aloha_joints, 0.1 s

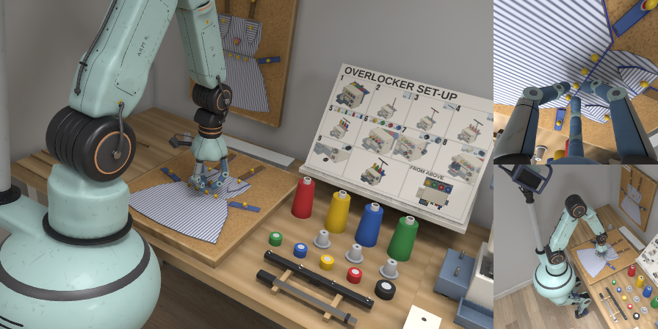R joints 5 18 135 3 19 -7, 314 -31 36, 0 0 -100, 100 -3 0, 21, tips 0 -18 147, 16 9 146, -16 9 146. Torso joints 262. Base. Camera -525 -574 668, 78 40 -49, 50 -86 9
[0.093, 0.308, 2.361, 0.055, 0.328, -0.118, 0.14, 0.000, -0.018, 0.147, 0.016, 0.009, 0.146, -0.016, 0.009, 0.146, 0.262, 0.000, 0.000, 0.000]

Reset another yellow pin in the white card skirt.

[0.093, 0.304, 2.360, 0.055, 0.333, -0.117, 0.29, 0.000, -0.029, 0.147, 0.025, 0.015, 0.146, -0.025, 0.015, 0.147, 0.262, 0.000, 0.000, 0.000]
